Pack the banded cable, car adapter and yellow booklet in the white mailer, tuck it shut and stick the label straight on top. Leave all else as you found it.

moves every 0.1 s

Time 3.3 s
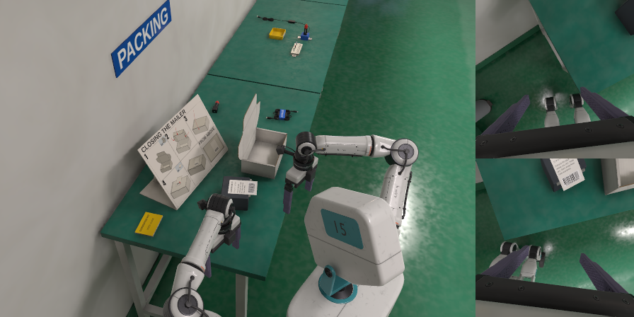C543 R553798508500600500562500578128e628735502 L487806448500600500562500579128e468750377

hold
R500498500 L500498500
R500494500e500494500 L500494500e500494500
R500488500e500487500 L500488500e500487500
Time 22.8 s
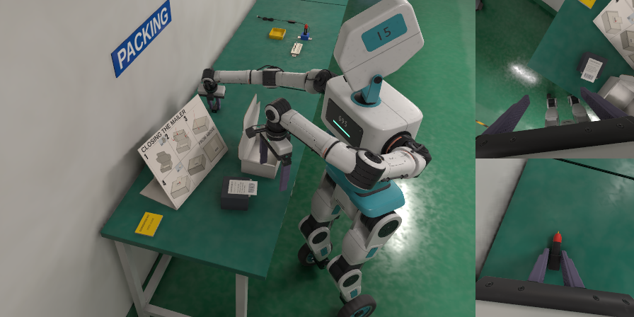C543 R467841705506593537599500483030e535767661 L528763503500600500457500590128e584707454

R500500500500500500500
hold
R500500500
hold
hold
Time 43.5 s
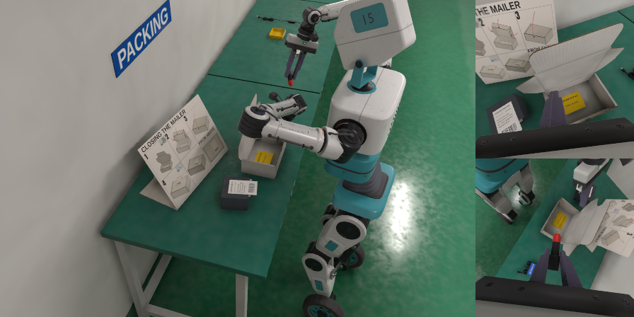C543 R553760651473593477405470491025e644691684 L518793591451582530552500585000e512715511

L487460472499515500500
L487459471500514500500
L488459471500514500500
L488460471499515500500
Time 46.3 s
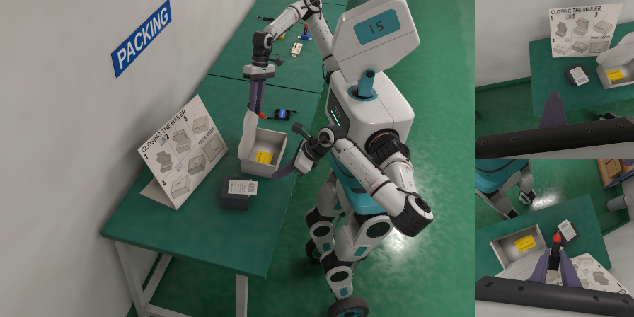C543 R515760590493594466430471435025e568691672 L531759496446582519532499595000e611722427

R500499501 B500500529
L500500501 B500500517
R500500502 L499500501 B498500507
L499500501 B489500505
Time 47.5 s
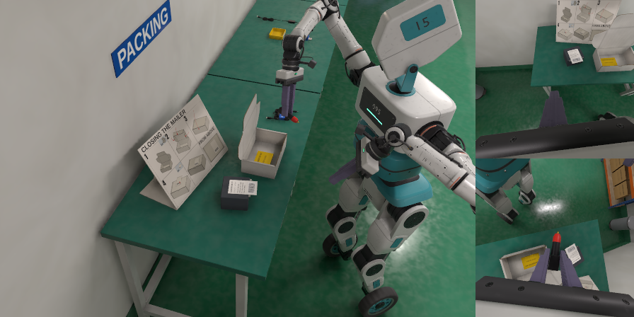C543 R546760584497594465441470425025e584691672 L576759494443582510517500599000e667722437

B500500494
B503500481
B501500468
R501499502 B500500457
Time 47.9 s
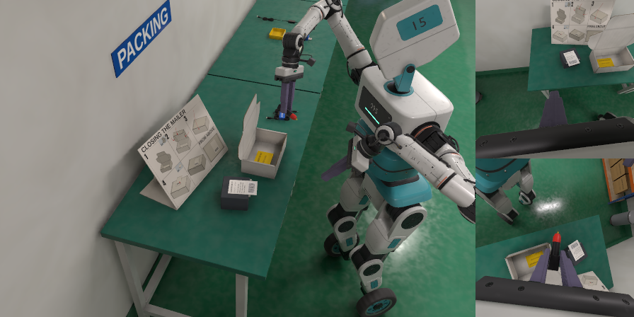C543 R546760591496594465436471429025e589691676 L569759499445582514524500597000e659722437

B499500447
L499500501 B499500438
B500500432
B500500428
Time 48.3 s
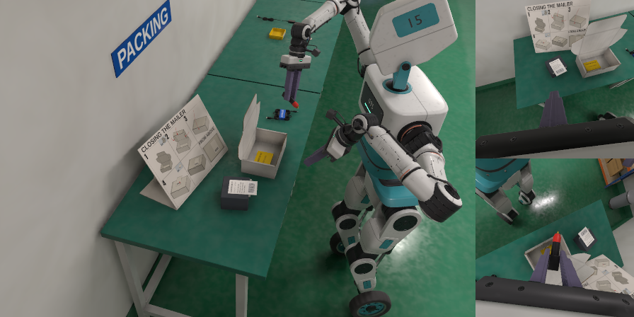C543 R551760613489593466423470444025e610691687 L556759518448582525543500590000e633721439

B500500427
B500500428
B500500431
L500500500 B500500437
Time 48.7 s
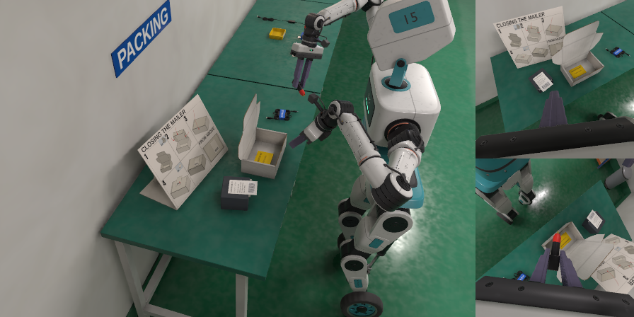C543 R562760635481593470413470462025e636691694 L546759542455582535562500579000e604721447

B500500446
B500500455
L500500499 B500500466
B500500479
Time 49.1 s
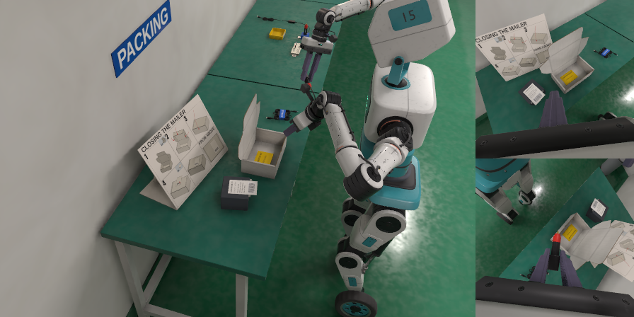C543 R571760646478593472408470473025e653691696 L543759556460582541571500570000e586721456

L500500499
R499500499
L500500499
hold
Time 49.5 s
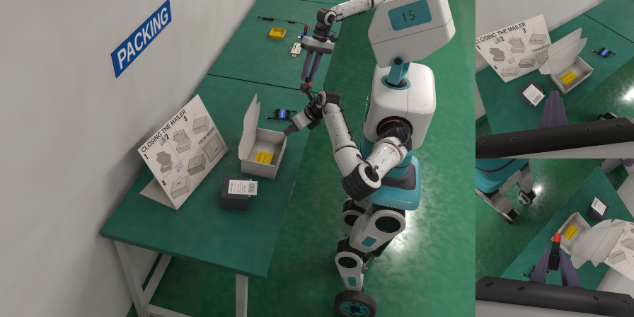C543 R571760646478594473408471473025e654691695 L543759556460582541571500570000e585722457

hold
R496511502494503500500
R491524504488506500500
R488537507482509501500
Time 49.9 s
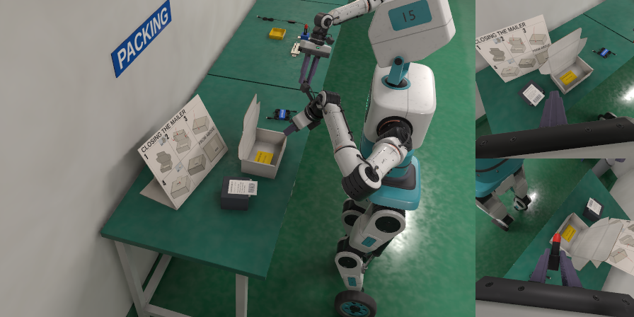C543 R569766647477591465407469480025e654695699 L543759556460582541571500570000e585722457

R487545509478513502500
R490550510477516502500
R492553512477519503500
R496553514479521504500e526558517
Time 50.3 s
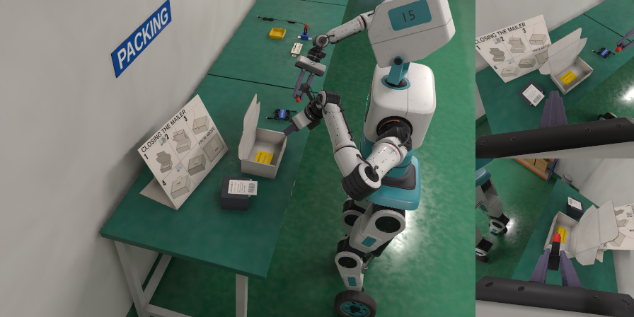C543 R564790653461571442408466520025e658716709 L543759556460582541571500570000e585722457

R500552515482523505500
R503549515485525505500
R504543514487525504500
R504530510492519503500
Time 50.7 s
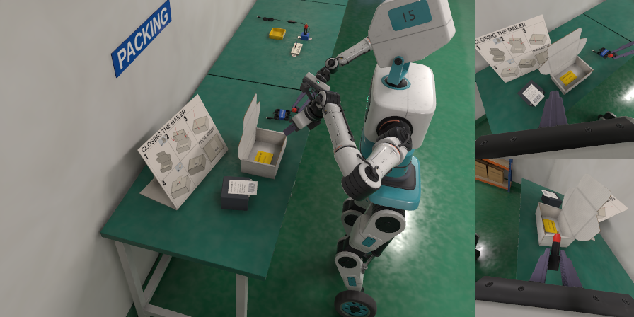C543 R565809658438556445423468555025e672738712 L543759556460582541571500570000e585722457

R503517507497513501500
R501511504498510500500
R501509503497509501500
R502510504498509501500
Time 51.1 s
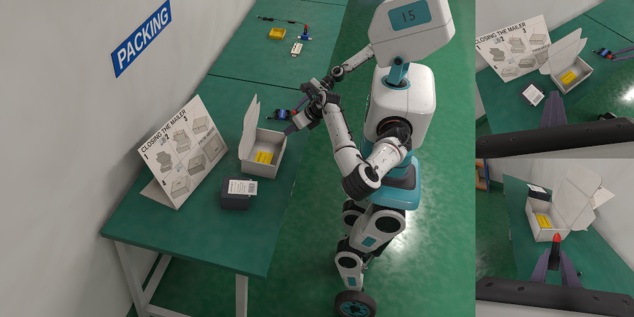C543 R566816661427552455436470570025e677743711 L543759556460582541571500570000e585722457

R502510504498509501500
R501511503497515500500e506511498 Le499502500
R498512502496523500500e509524494
R495509497495524498500
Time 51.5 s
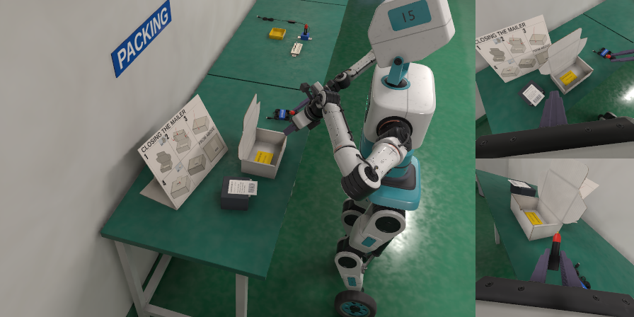C543 R565818663418549470453472584025e680747710 L543759556460582541571500570000e585722457

R491503487494519496500
R487496480494512495500
R485490480494507495500
R481486477493505495500
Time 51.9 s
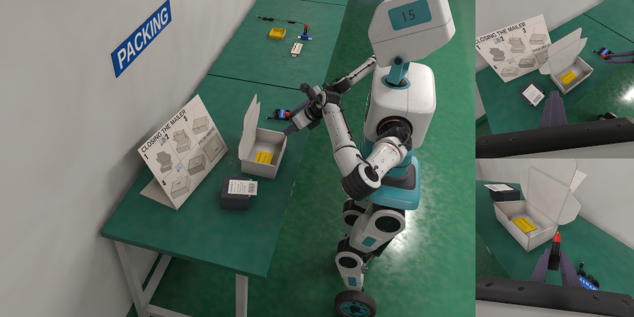C543 R560816654417552480467484593025e677760708 L543759556460582541571500570000e585721457

R476482471491504493500
R471483466490505490500
R468487462489505486500
R469493462490507482500
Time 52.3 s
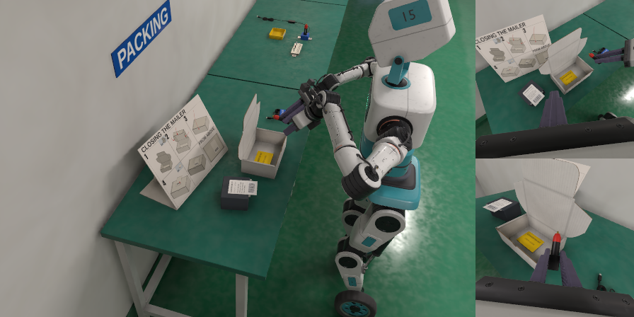C543 R547810639426564477474504596025e657777703 L543759556460582541571500570000e585721457

R472498465492510480500
R477504471495514478500
R482508478499517478500
R488509484503519480500
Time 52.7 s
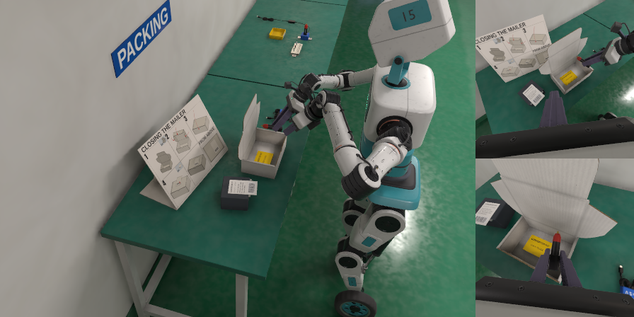C543 R537812626447584488499513599025e624786686 L543759556460582541571500570000e585721457

R493508490506521482500
R497506495507519486500
R499504499507515491500
R500502501505509495500
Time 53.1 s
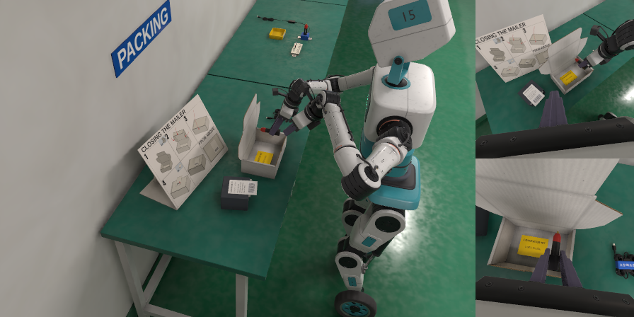C543 R536814624462592508525502597025e607784670 L543759556460582541571500570000e585721457

R500500500
hold
hold
R498507501
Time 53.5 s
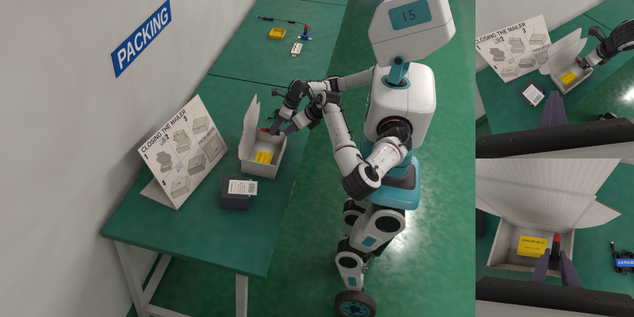C543 R536815624464593510527500596025e605783669 L543759556460582541571500570000e585721457

R495515502
R493524502
R492530502
R494533501e507508501
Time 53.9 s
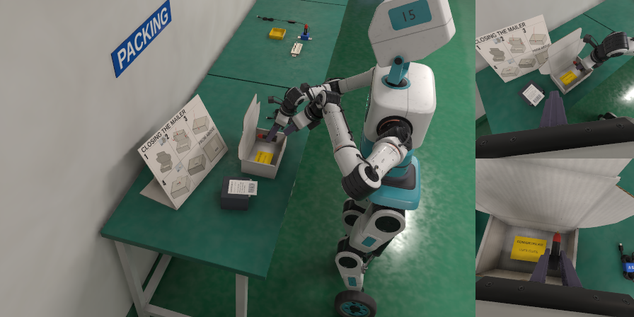C543 R533824625464593510527500596025e608786668 L543759556460582541571500570000e585721457

R497532500
R499527501
R500522501
R500515500
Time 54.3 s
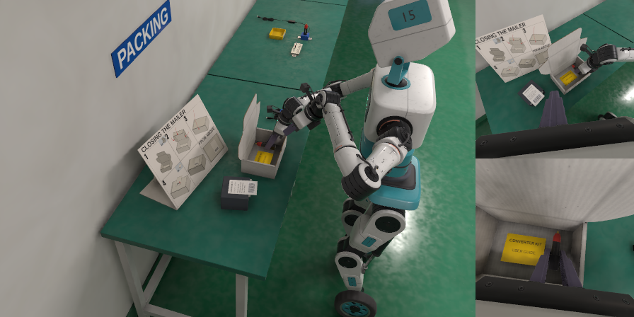C543 R532838625464593510527500596025e611790668 L543759556460582541571500570000e585722457

R500510500500501500514
hold
R500501500
hold
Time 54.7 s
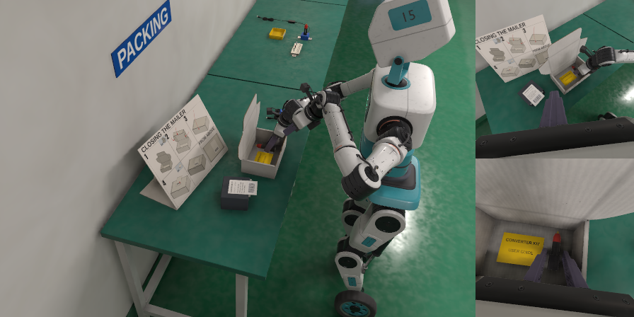C543 R532839625464593510528500596039e611790668 L543759556460582541571500570000e585722457

hold
hold
R501490499
R502478499
R503465500
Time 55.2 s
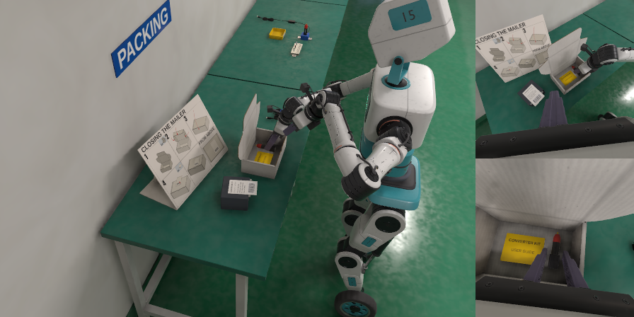C543 R533835625464593510528500596039e610789668 L543759556460582541571500570000e585722457

R504456502500500500540
R507455510500499499540
R510460520500499498540e497483517
R513471534500498497540e506479531
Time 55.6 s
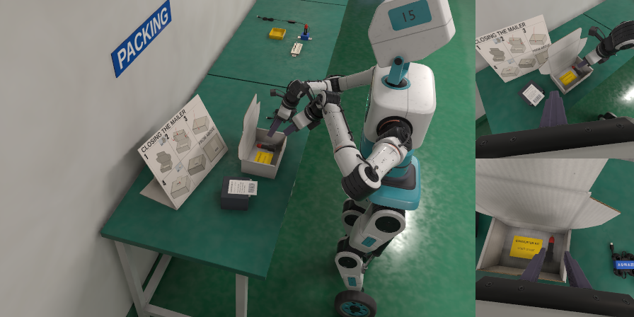C543 R536816630465593510527500596058e608783673 L543759556460582541571500570000e585722457

R515483545500497496540e516479539
R516494551499497496525e526485538
R516501552499497496500
R516508552499497496500
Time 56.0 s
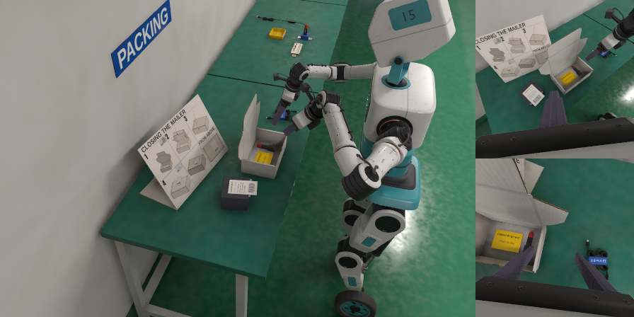C543 R542812651469595507522500597104e618776689 L543759556460582541571500570000e585722457

R515513552499497496500
R515518551499498496500
R515521549500498496500
R515524548500497496500
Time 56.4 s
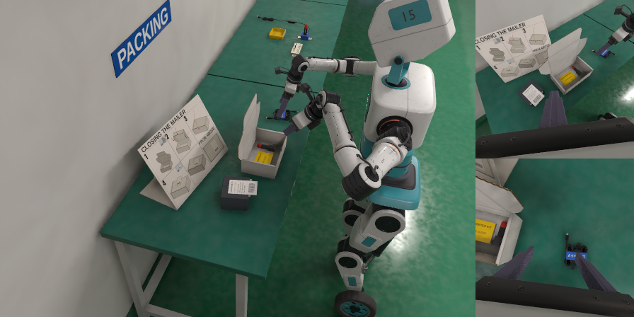C543 R549819674475597505518500598104e633774699 L543759556460582541571500570000e585722457

R514525545499497496500
R511521537500498497500
R508514526500499498500
R504507513
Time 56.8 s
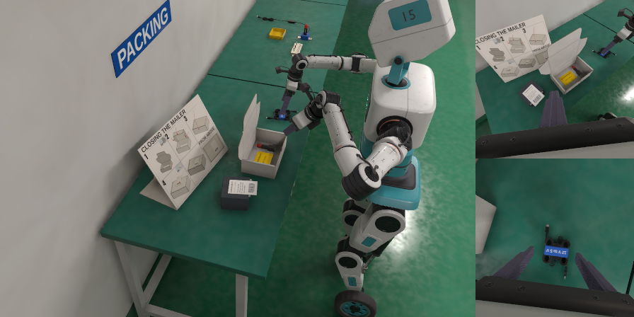C543 R553828689479598503515500599104e641773703 L543759556460582541571500570000e585722457

R502502504
hold
hold
R498511500
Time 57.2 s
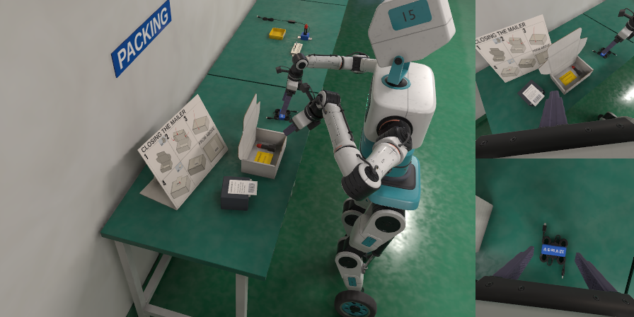C543 R554829691480598503515500599104e641773703 L543759556460582541571500570000e585722457

R497521499
R497522499500499500500
R497518500
R498516500
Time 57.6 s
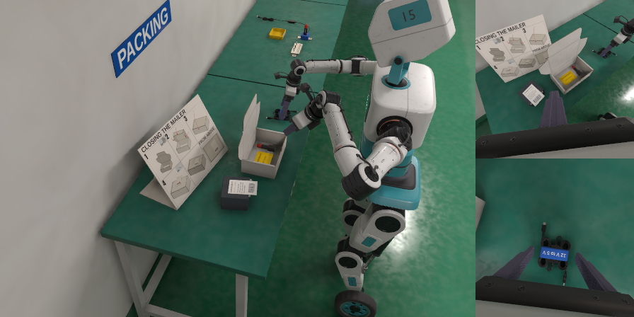C543 R553837691480598502514500599104e641776701 L543759556460582541571500570000e585721457

R499513500
R499507500
R500503500
hold
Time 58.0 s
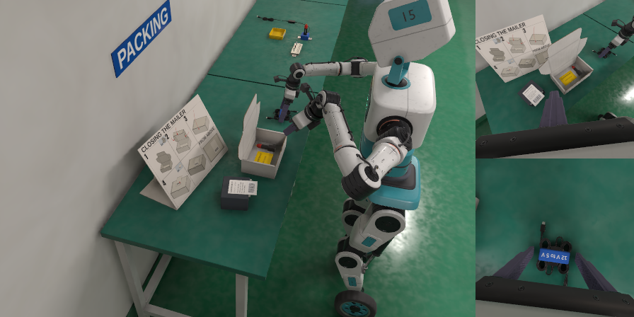C543 R553841691479598503514500599104e641777700 L543759556460582541571500570000e585721457

R500500500500500500460
R500499500500500500460
R500499500500500500460
hold
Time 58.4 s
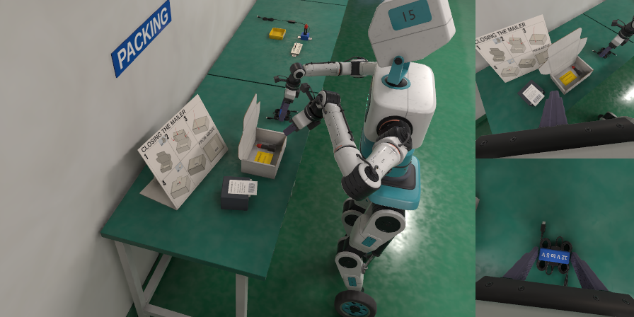C543 R553841691479598503514500599076e641777700 L543759556460582541571500570000e585721457

R500500500500500500460
R500500500500500500490
R500500500500500500490
R500500500500500500490
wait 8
R501492500 L494501503502494493500
R502483499 L487503507504487484500
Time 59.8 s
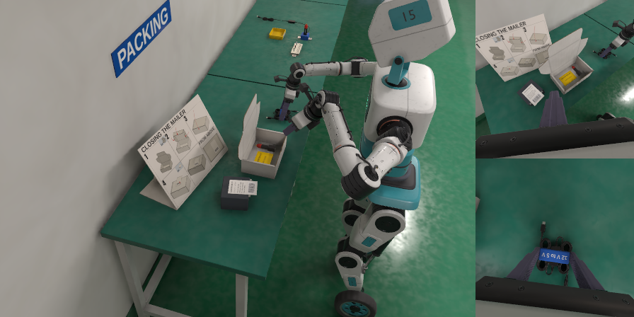C543 R553840691479598503514500599075e641777701 L542759556462583541569496573000e584721458

R502475494 L481505512505480476500
R502469485500499500500 L476505515507474470532
R500469472500497500500 L474504516508472467500
R499474460500496499500e484497497 L473504516508472467500
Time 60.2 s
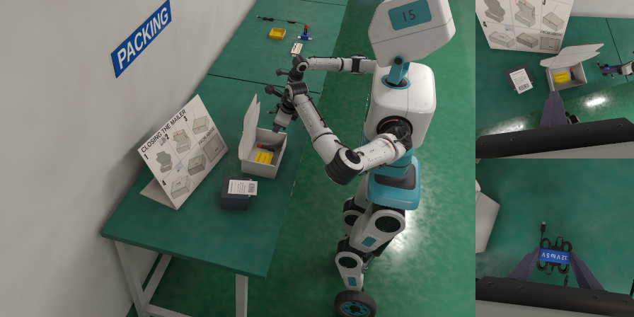C543 R554827684479598502512500599075e639774702 L532761563486591540529465589000e573717469

R497478452500495499500 L473505516508471467500e479500527
R497479448500494500500 L473506515509471467500e481503525
R497480447499494500500 L474508515509472468500
R495482447499494500500 L476509516508472468500
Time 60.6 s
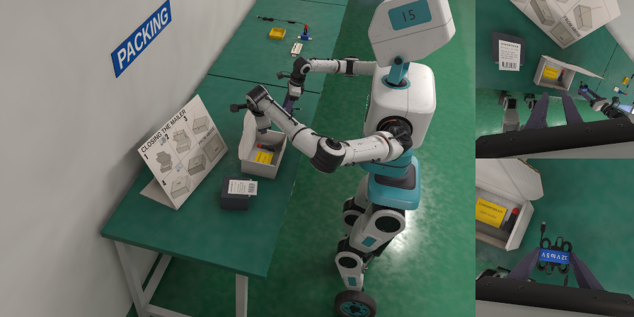C543 R553818662479598501504500600075e629775697 L520764569513585552468454583032e563718481

R491485447499494500500e465499480 L476508520508471467500
R487488447500494500500e462492480 L475506524508471468500
R482492448500494500500e460485479 L475505526508471468500e484531521
R477495449499495500500e462486474 L475504526508472469500e487539519
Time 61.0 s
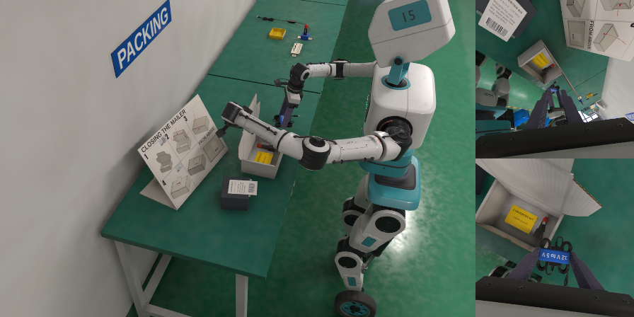C543 R547812638479598500494499600075e612772688 L510767580525567570418476552032e556728492

R472499451499495500500e465493467 L479504521507477474500e492533515
R470501452499494500500e467496462 L484502515505484482500e496523509
R470502453499494501500e470495460 L491501507503491491500
R470502455500495501500 L497500502
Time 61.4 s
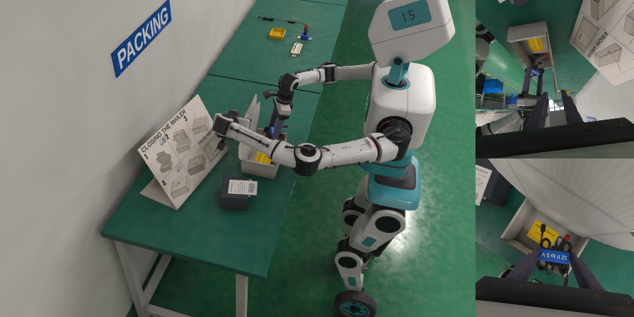C543 R535813616480598497486500599075e597768671 L502768586524553581404500528032e553739498

R475502463500496501500
R482501473499496501500
R491501487
hold
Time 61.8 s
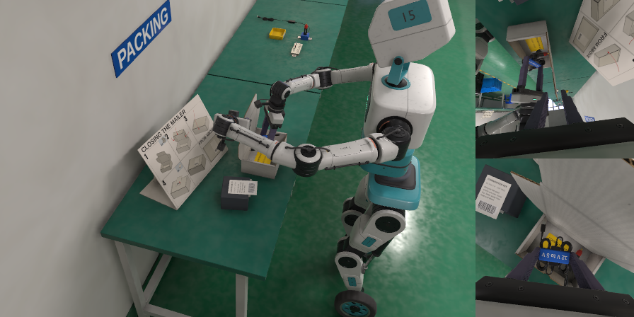C543 R527813604480598496481500598075e591766659 L502768586523553582404499528032e553739497

hold
hold
R497507501
R495515502
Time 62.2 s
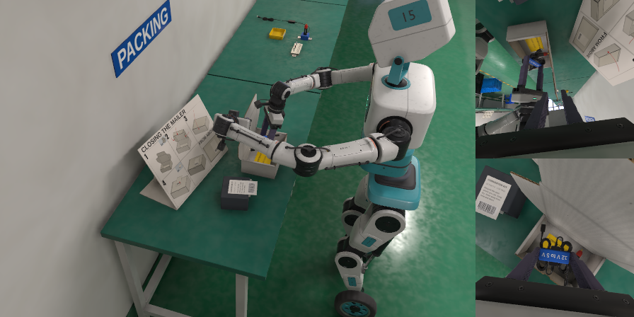C543 R526814604480598496481500598075e591767659 L502768586523553582404499528032e553739497

R494524502
R493530502
R494532502
R497532501500500501500
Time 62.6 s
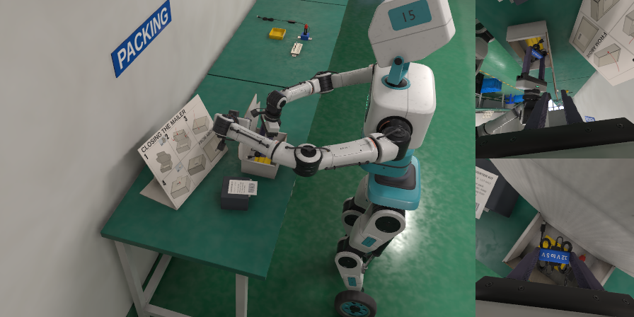C543 R524827605480598496481500598075e593771657 L502768586523553582404499528032e553739497

R499528500
R499522500
R499515500
R500509500500500500511
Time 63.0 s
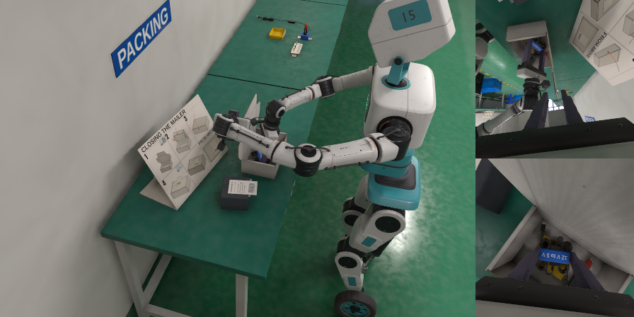C543 R523837605480598496481500598075e595776656 L502768586523553582404499528032e553739497

R500504500
hold
hold
hold
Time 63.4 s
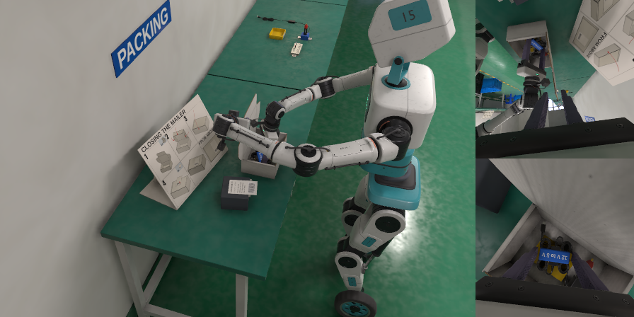C543 R523838605480598496481500598084e595776656 L502768586523553582404499528032e553739497

hold
hold
hold
R501488500
R502475500e496488506
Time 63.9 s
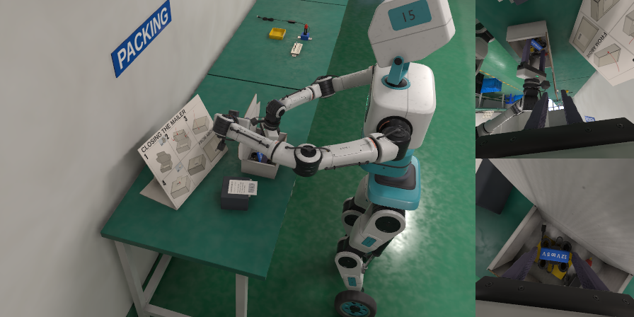C543 R523834605479598496481500598086e595776656 L502768586523553582404499528032e553739497

R504462499
R506453500500500500460
R508447504500500500460
R511446509500500499460
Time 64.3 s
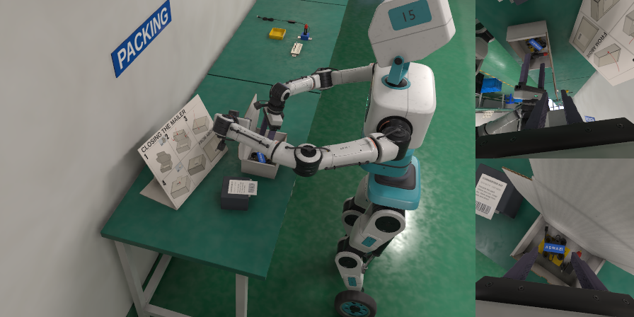C543 R526813606479598496481500598071e592768660 L502768586523553582404499528032e553739497

R514447515500500499460e498478516
R517448522500499499468e501467527
R518450529500496499500e506458535
R516454536501492499500e512456537
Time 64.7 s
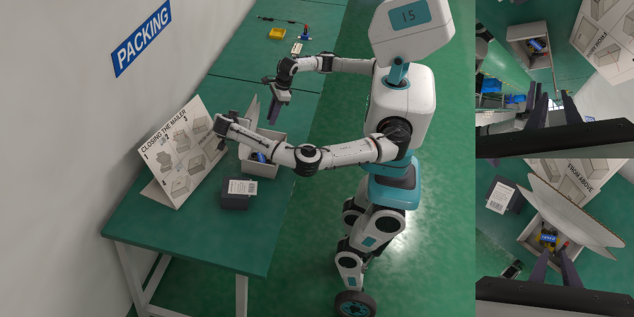C543 R534790617479598495477500597028e593754671 L502768586523553582404499528032e553739497

R511460543500484499500e517466535
R504466548500476499500e519478530
R496476552500467499500e517487523
R488488552500461499500e512489515
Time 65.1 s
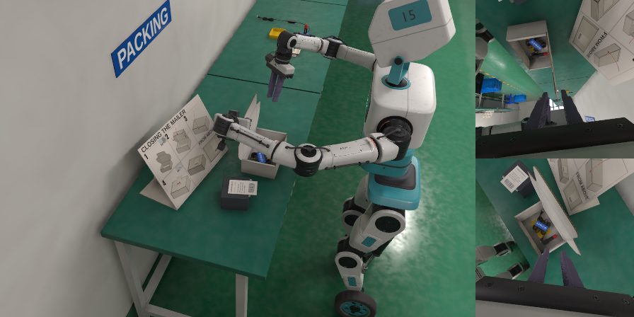C543 R534777639484598487439500579028e601743685 L502768586523553582404499528032e553739497

R480506545500460499500e505489506 L500500500
R474519537500460500500e495493494
R476523528500466500500e488498486
R480521519501474501500
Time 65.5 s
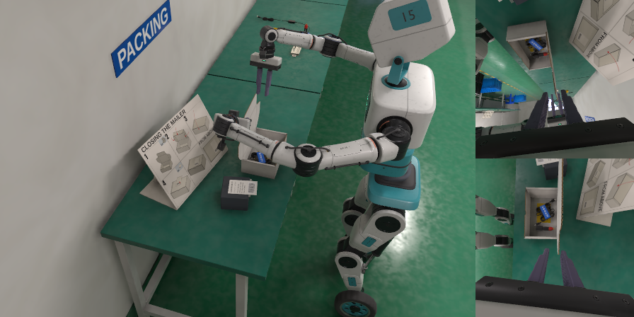C543 R524785654494598479407502536028e599740683 L502768586523553582404499528032e553739497

R488513511501485501500
R495505503
R499502500
hold
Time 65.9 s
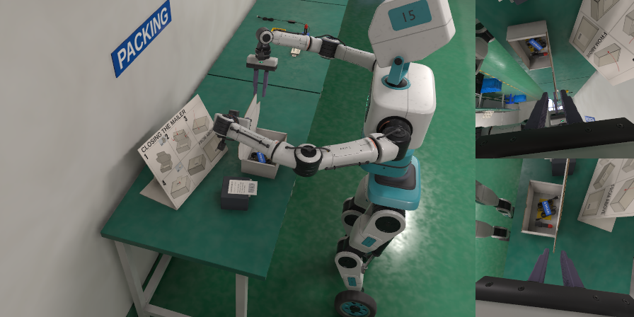C543 R522787655496598479404502528028e597740680 L502768586523553582404499528032e553739497

hold
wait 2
R499500499
hold
hold
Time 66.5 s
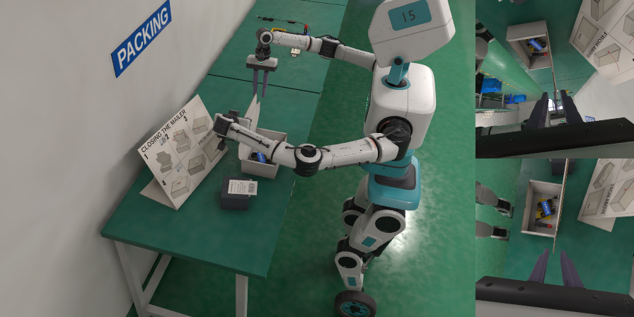C543 R521787655495598479404501528028e596740680 L502768586523553582404499528032e553739497

hold
R500505499 L501504507500500499500
R500510498501500501500 L502509514499500498500
R500515497 L503511517
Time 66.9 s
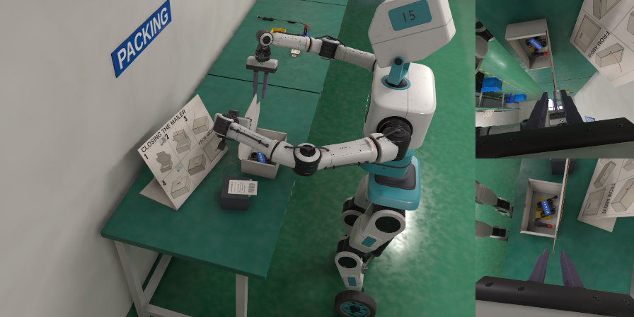C543 R521789655495598480404501528028e597741680 L503770589524553581404501528032e553740499

R500517496500500501500 L505511517500500500500
R500518496 L505511516
R499516497 L504510515
R499513498 L504507512
